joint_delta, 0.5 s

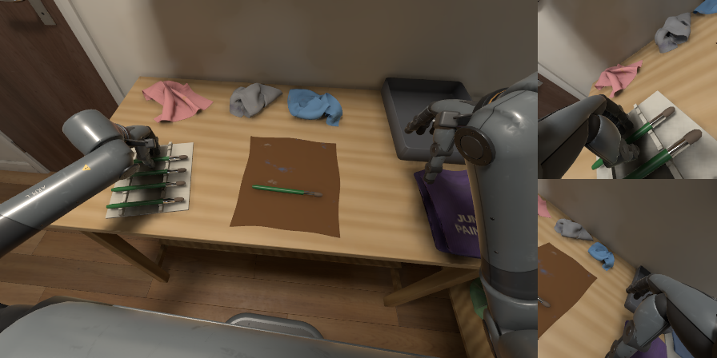R joints 17 31 -6 144 27 -115 34, 462 -230 207, 0 0 -100, 100 0 0, 96, tips 17 -13 122, 29 106 123, 6 107 125, -18 107 121. L joints -7 67 -12 121 32 -62 53, 511 390 28, 0 -1 -100, -97 -25 0, 28, tips 17 -25 124, 26 -69 125, 6 -69 125, -15 -70 121. Torso joints 566. Base. Head 8 55. Camera 122 10 550, 57 8 -82, 14 -99 0

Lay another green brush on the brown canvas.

L500500500500500500500478t500490500i499511499m500510500r502512500 B500500500
